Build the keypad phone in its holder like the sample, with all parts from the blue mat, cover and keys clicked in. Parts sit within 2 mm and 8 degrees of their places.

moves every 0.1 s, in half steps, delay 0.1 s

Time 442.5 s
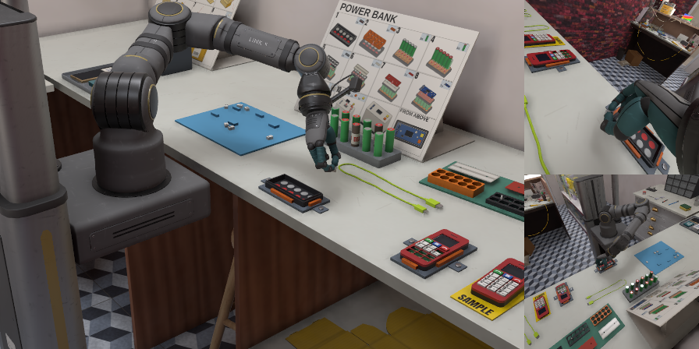C526 R533643552541590486453508412000t514529590i515547592m505537557e452589611

R571500368504534499500
R571500368504532499500
R571500366504532499500
R571500366504532499500
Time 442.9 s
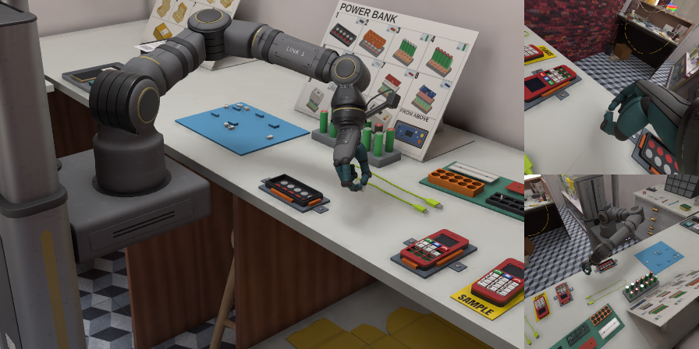C526 R544643532538591481438510422000t514529590i515547592m505537557e473591601

R571500368504532499500
R568502376504530499500
R562508385503528496500
R553518403503522496500
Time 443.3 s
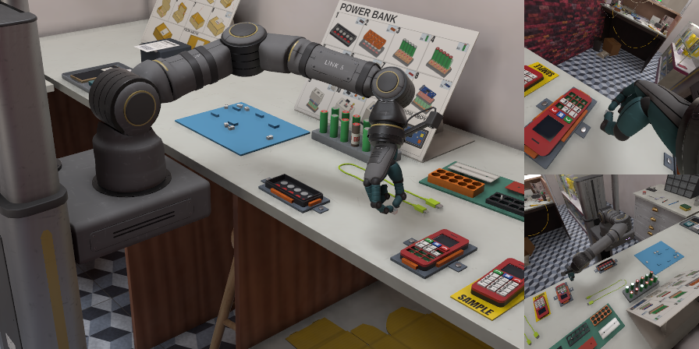C526 R555643511534591477425512434000t514529590i515547592m505537557e490593583

R541528426503518496500
R526536454
R514540476500506498500
R506538491
